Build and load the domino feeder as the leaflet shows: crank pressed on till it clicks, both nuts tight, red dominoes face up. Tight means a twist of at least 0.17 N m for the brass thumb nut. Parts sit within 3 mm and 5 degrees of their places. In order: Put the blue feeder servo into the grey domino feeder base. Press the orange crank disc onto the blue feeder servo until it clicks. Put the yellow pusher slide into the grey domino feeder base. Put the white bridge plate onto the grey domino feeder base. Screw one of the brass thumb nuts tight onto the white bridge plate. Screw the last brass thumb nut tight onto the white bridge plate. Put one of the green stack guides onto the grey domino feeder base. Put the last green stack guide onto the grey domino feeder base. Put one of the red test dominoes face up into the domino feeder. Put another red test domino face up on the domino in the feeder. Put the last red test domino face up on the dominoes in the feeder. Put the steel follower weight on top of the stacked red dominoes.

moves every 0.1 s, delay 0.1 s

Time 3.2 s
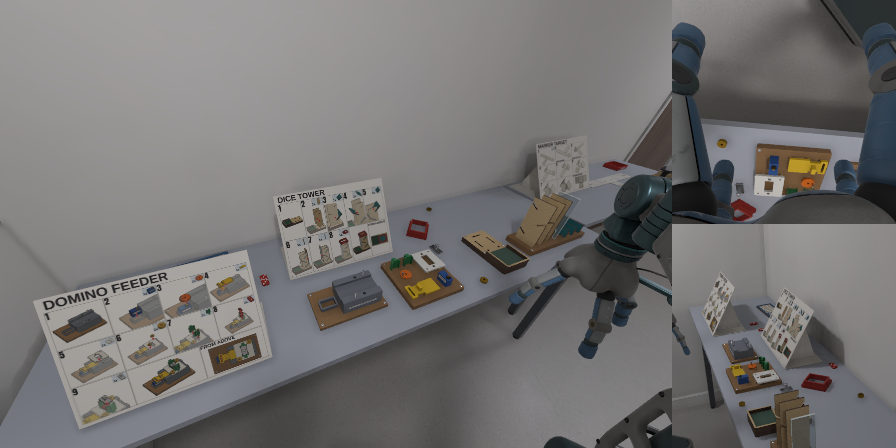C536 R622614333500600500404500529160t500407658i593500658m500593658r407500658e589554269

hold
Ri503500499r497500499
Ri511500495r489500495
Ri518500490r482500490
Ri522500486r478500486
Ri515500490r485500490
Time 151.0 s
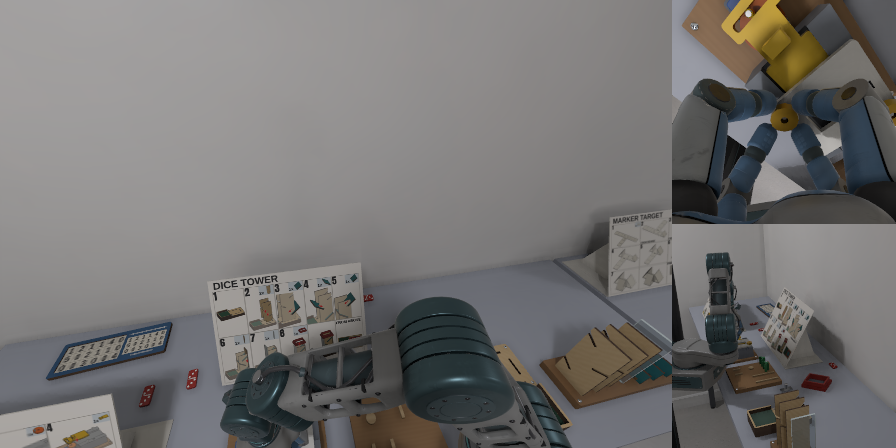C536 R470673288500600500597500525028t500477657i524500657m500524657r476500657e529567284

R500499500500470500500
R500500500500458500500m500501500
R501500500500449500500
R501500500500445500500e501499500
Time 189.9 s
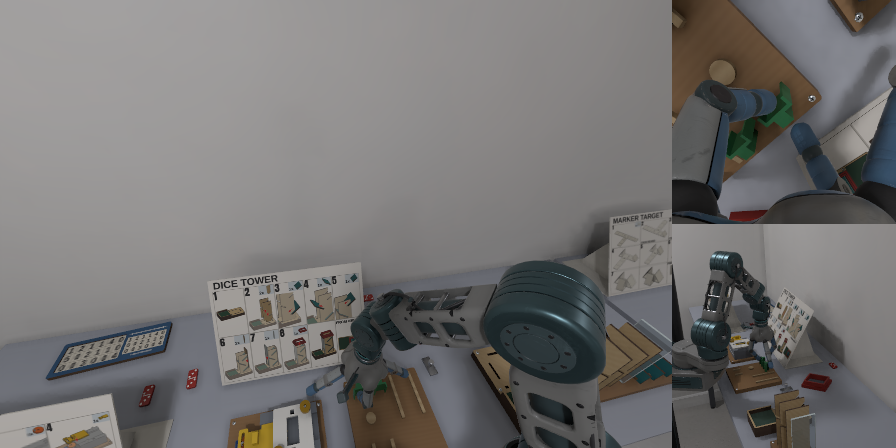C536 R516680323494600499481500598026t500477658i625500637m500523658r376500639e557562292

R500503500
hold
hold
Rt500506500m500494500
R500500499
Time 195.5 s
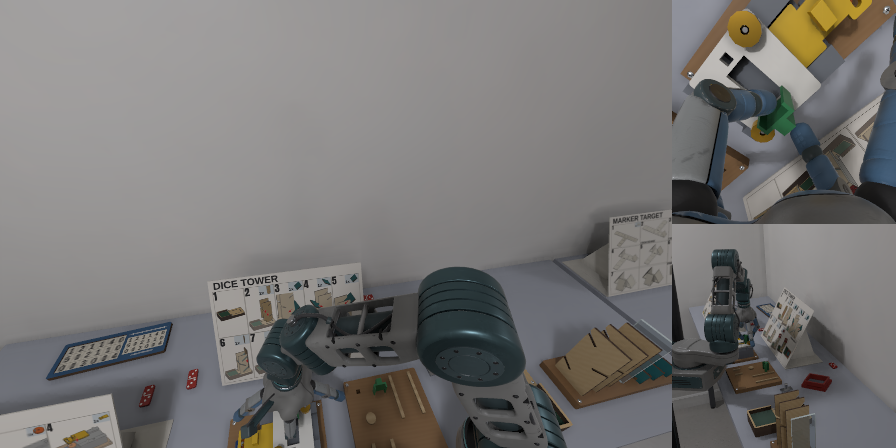C536 R474670307493600500482499598026t500478657i613500647m500522658r382500644e536563291

R501480501i509500493r495500496
R504475504
R510476509
R520485519500500499500i501500499r499500499
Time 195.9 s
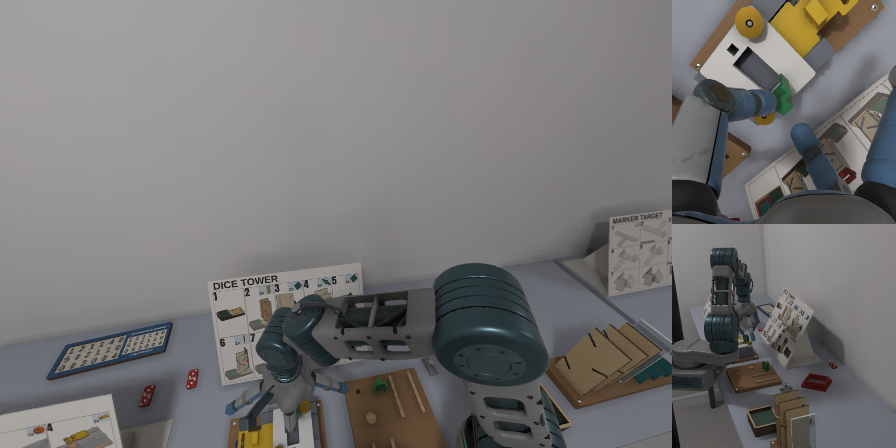C536 R476662308493600500481499598026t500477657i623500639m500523658r377500639e539561290

R531496527500500498500
R541505531500500498500
R548510531500500498500
R554511526500500497500e525501498
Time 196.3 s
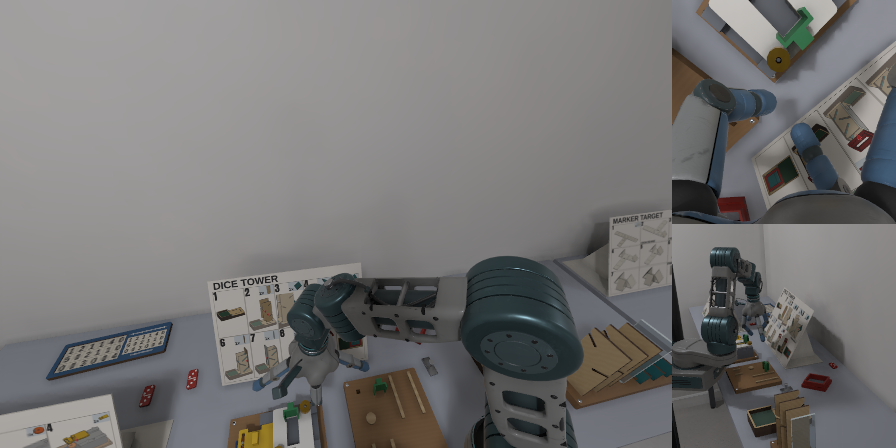C536 R490661319495600500481499598026t500477657i624500638m500523658r376500638e548559291

R557512520500500497500
R558512511501500498500
R557512504501501498500
R550513497500500498500
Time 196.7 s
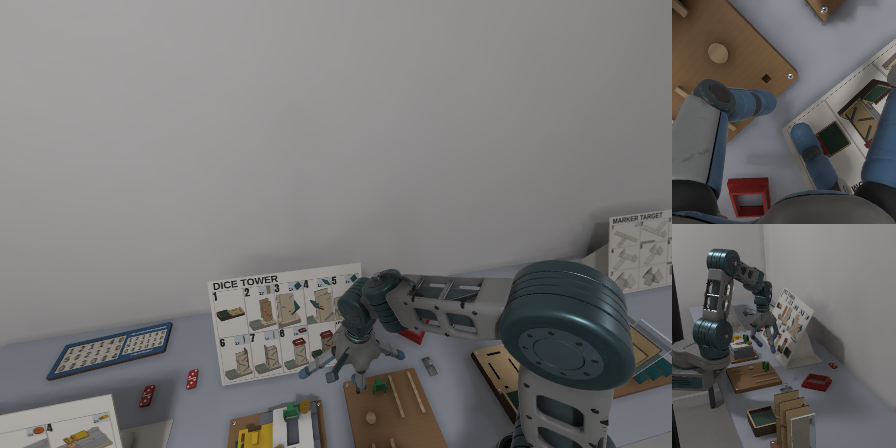C536 R515666327498600501481499598026t500477657i624500638m500523658r376500638e559559289

R540515495
R523517497
R509516498
R502510499
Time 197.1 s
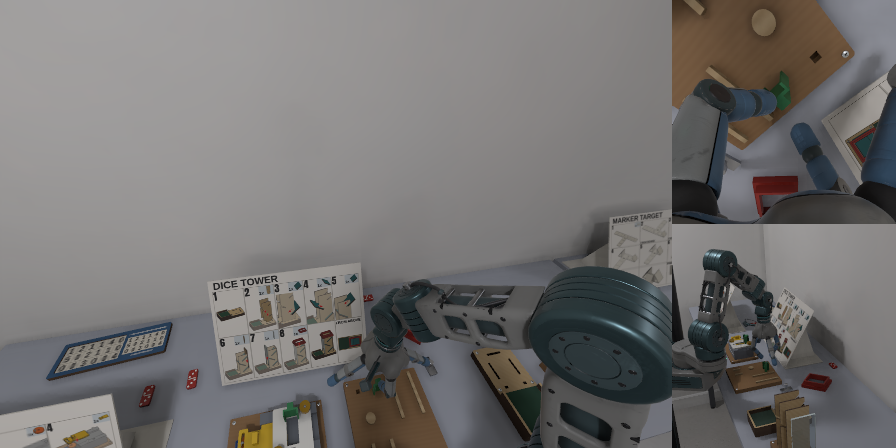C536 R529673325499600500481500598026t500477657i624500638m500523658r376500638e566558287

hold
R500500500
hold
R500501500
R500506500
R500512500
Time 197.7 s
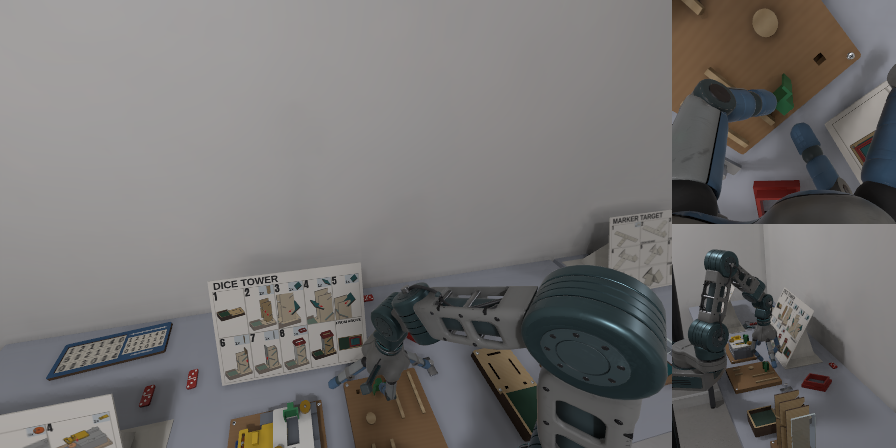C536 R529674325500600500481500598026t500477657i624500638m500523658r376500638e565559288

R500515501
R499514501
R500511500
R500508499
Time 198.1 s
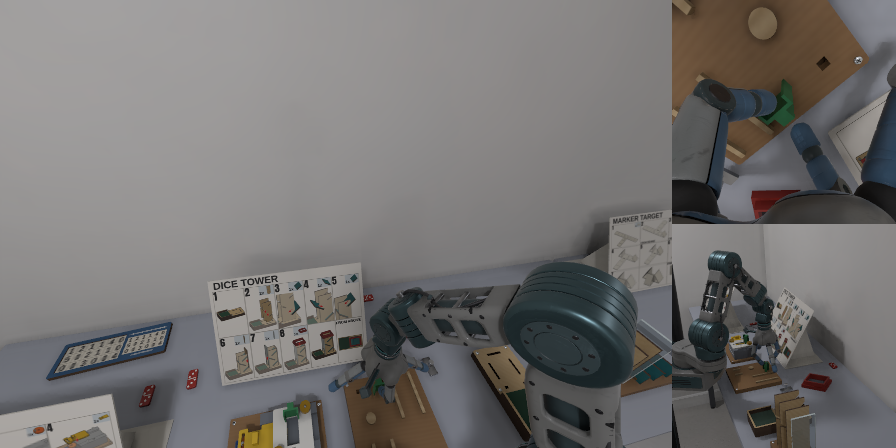C536 R529680325500600500481500598026t500477657i624500638m500523658r376500638e562561291

R500504500
hold
hold
R500500499500501499500t500504500m500495500
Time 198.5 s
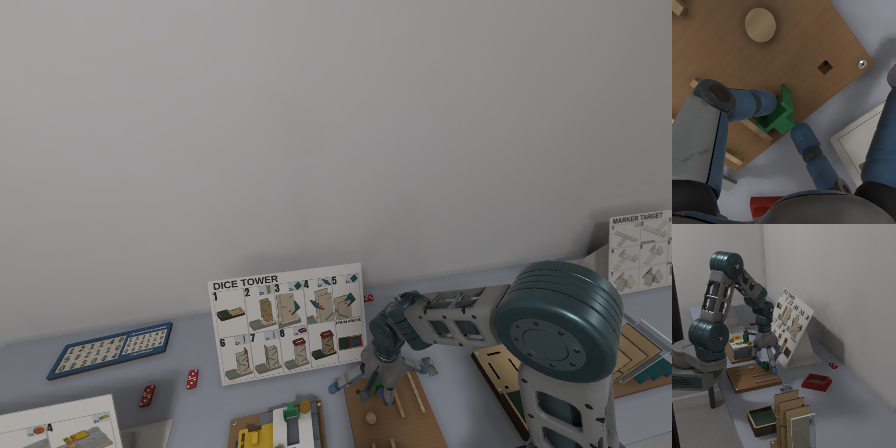C536 R529682325500600500481500598026t500477657i624500638m500523658r376500638e561561292

hold
R500500500500500500500t500504500m500495500
Rt500504500m500495500
Rt500504500m500495500
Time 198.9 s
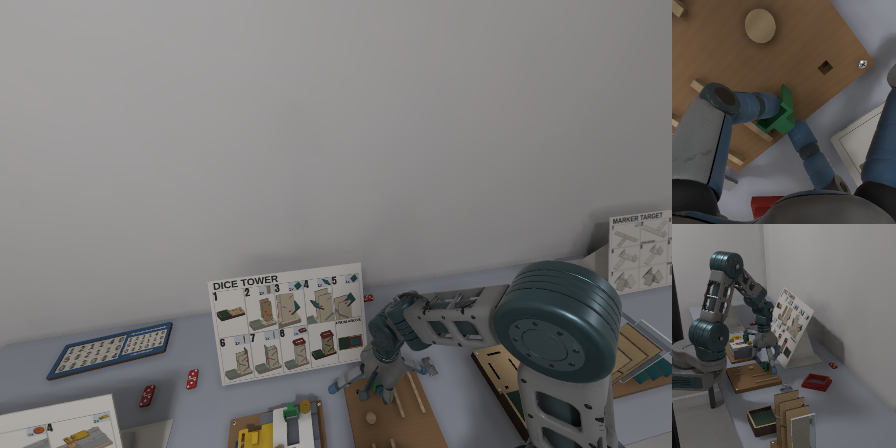C536 R529682325500600500482500598017t500482657i624500638m500518658r376500638e561561292

R500499500t500505500m500495500
R500493499t500502499m500495498
R500487499t500507496i497500502m500487493r502500502
R499479500t500512492i494500505m500479486r506500505
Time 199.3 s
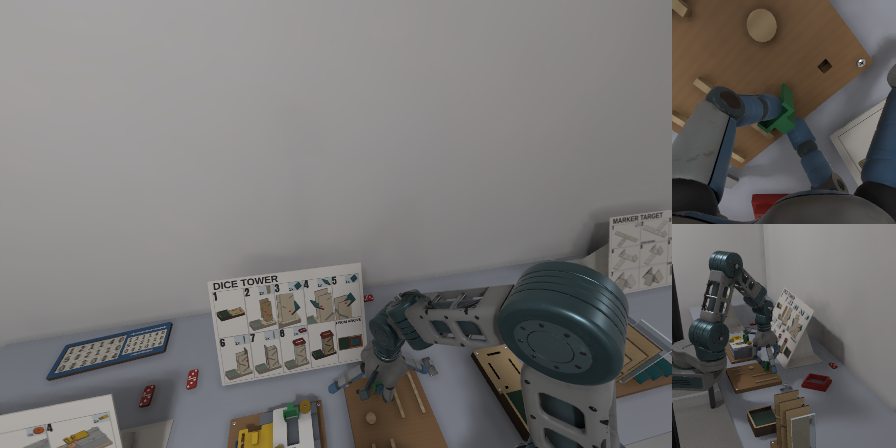C536 R529680325500600500482500598012t500484658i624500638m500515658r376500638e561561291

R496473500500497500500t500514492i493500506m500478486r507500506
R487470499500486500500i493500505m500478487r507500506
R478471498500474500500t500514493i493500505r507500505
R471477497500466499500i493500505r507500505
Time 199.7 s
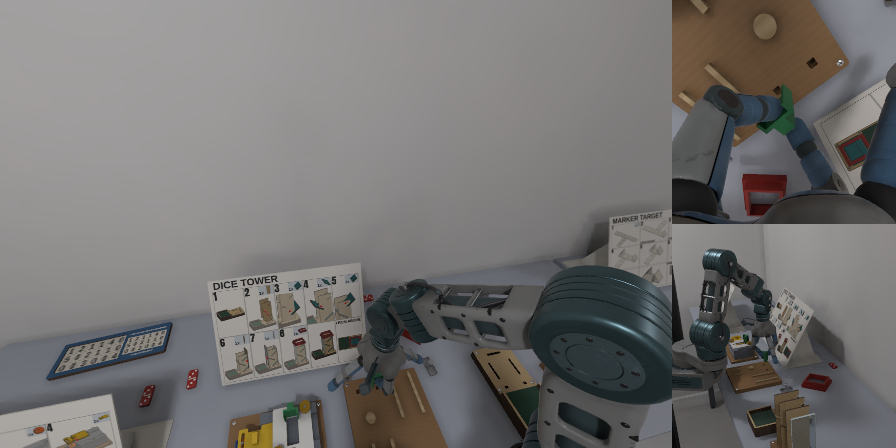C536 R525669325500600501468499595010t500485656i616500645m500514657r383500645e565558286

R469482495500462499500i493500505r507500505
R470486492499460500500i493500505r507500505
R472487490499460500500i493500504r507500505
R474488489500459500500i493500504r504500503
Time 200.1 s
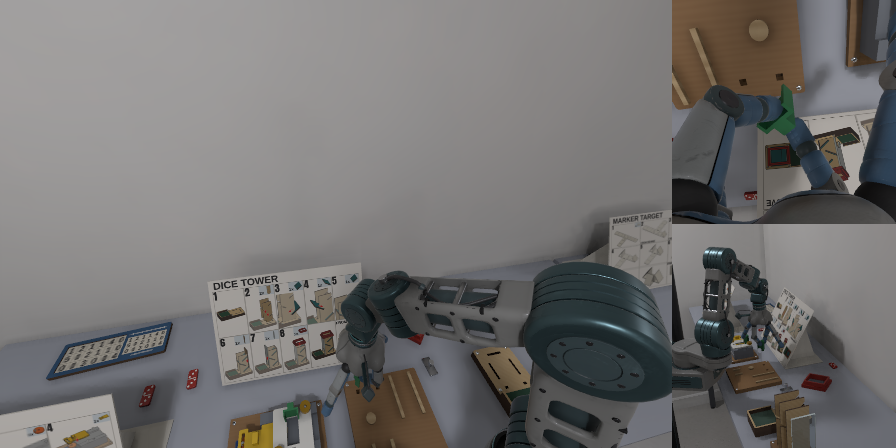C536 R513661322500600500422500562010t500485656i608500650m500514657r392500651e562556286

R475488487500459500500i493500504r501500500
R476489486500459500500i493500504r497500498
R478489485500459500500
R479489484500458500500
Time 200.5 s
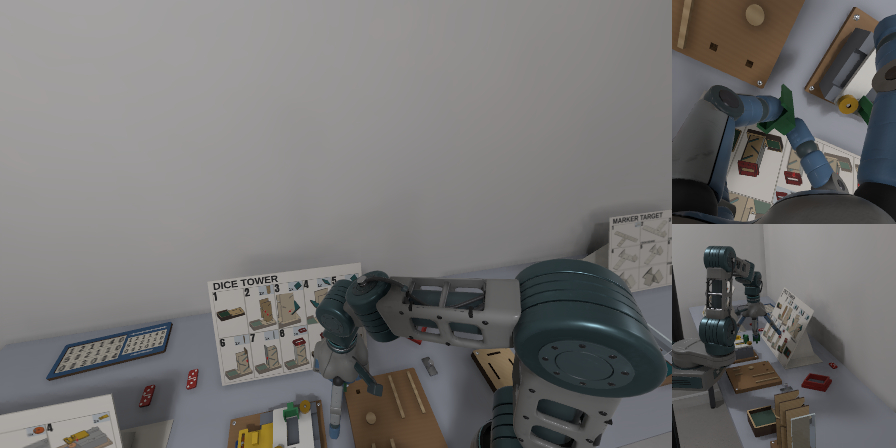C536 R502656316500600500400500505010t500485656i600500655m500514657r393500652e559556287

R479489484500458500500
R479490483500459500500
R480490482500459500500
R481490481500459500500
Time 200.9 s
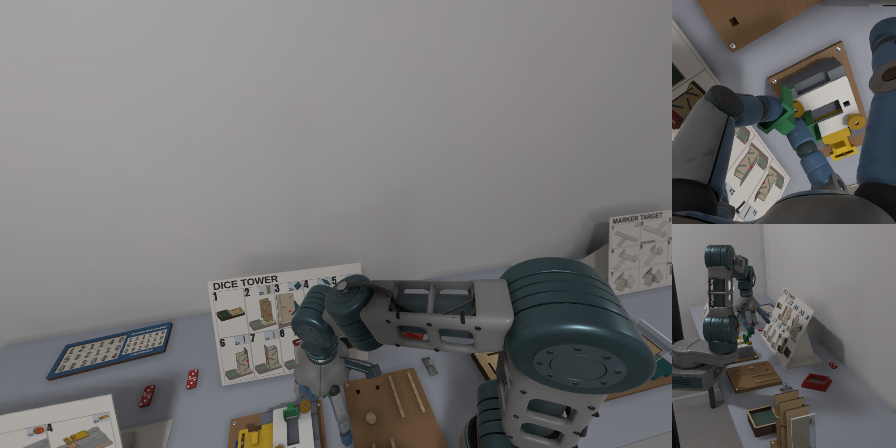C536 R493651309500600500416500446010t500485656i598500656m500514657r392500651e555556287

R481490479500459500500
R481491477500460500500
R481492476500460500500e489503497
R482501476500462500500
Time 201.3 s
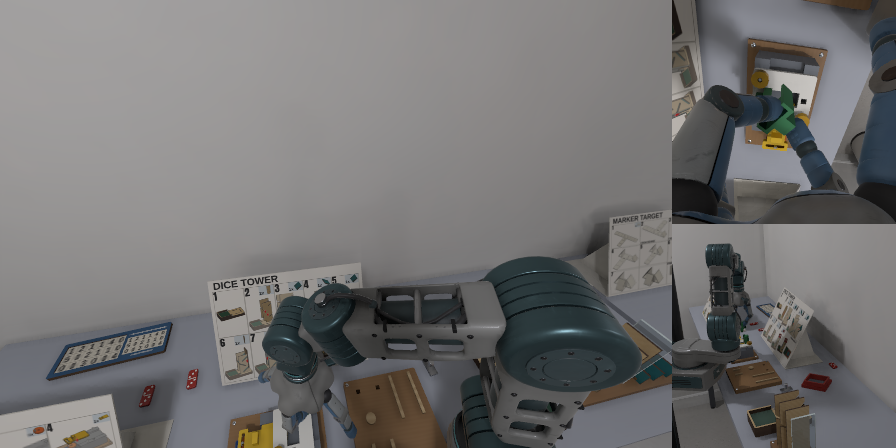C536 R485647300500600500463500407010t500485656i598500656m500514657r392500651e551555287

R484513477500465499500
R487528482500470500500
R492538489499476500500
R498537495499487500500
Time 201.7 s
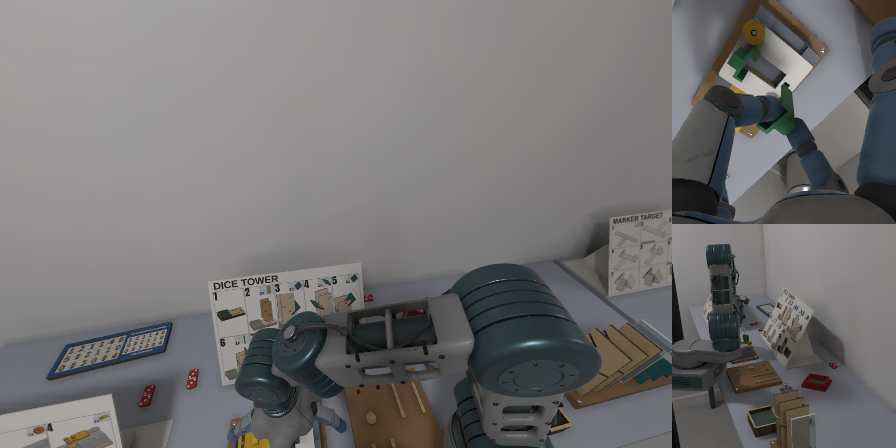C536 R479655291501600500512500401010t500485656i598500656m500514657r392500651e544557286

R499529499500496501500
R500515500
R501504500
R501500500
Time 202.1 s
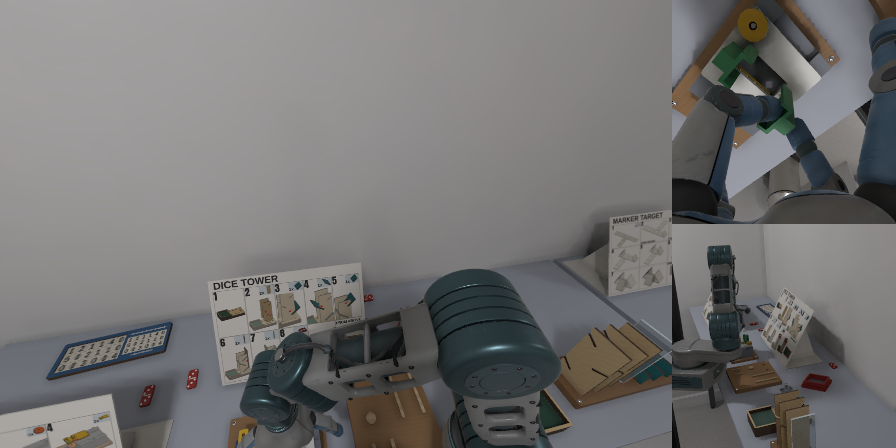C536 R478665290500600500519500402010t500485656i598500656m500514657r392500651e537559286

hold
hold
R500501500
R500502500499500500500
R501503500
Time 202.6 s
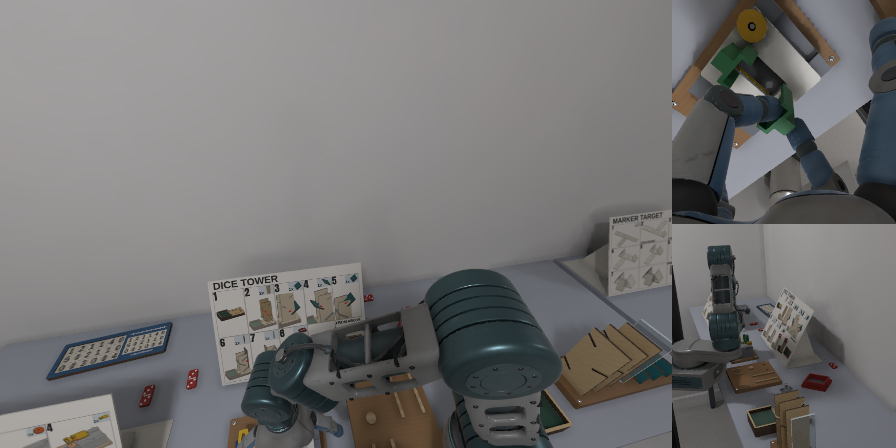C536 R478666290500600499519499402010t500485656i598500656m500514657r392500651e537559286

R501503500
R500503500
R499503500
R500504500
